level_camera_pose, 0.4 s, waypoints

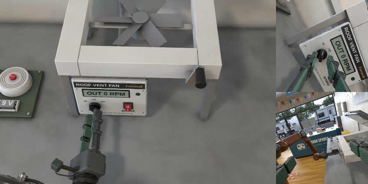R 474 527 551, -99 7 -9, -9 2 100, 138. L -139 908 586, 4 0 100, 64 -77 -3, 30. Camera 1010, -1 80 60, 100 1 0
R618632388401507491491502600138 L465727396504500600564423497030

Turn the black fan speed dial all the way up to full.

L466727401504500600564423498026
